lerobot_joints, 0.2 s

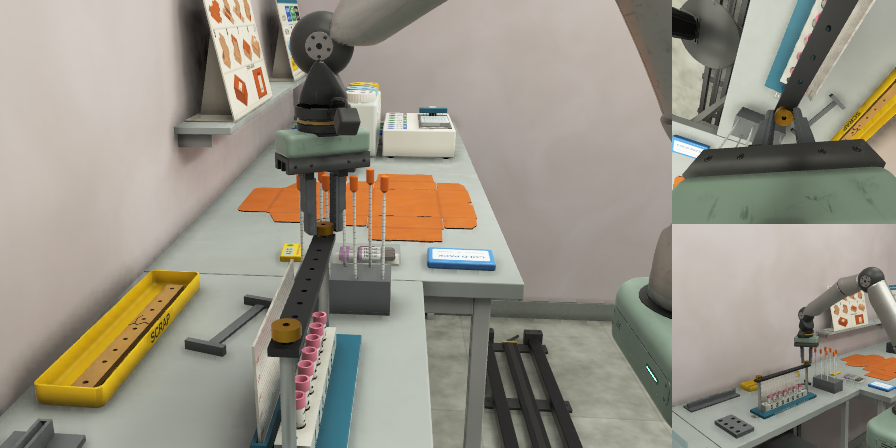R joints -14 24 -11 98 5 59 61, 549 49 178, 0 0 -100, 86 50 0, 26. Torso joints 533. Camera 451 895 442, 9 -95 -30, -100 -9 0
{"j1.pos": -13.8, "j2.pos": 23.6, "j3.pos": -10.7, "j4.pos": 98.3, "j5.pos": 5.0, "j6.pos": 58.6, "j7.pos": 61.0, "grip.pos": 23, "t1.pos": 532.9}

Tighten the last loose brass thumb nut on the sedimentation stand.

{"j1.pos": -18.0, "j2.pos": 24.0, "j3.pos": -16.1, "j4.pos": 98.3, "j5.pos": 7.6, "j6.pos": 58.8, "j7.pos": 85.4, "grip.pos": 20, "t1.pos": 532.9}
